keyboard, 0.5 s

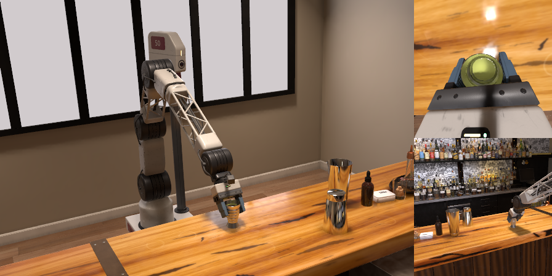R 59 660 1391, 26 82 -51, -89 0 -45, 58. Camera 719, -1 27 96, 100 5 0

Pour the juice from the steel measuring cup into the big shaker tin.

> d40 r41 w13 x10
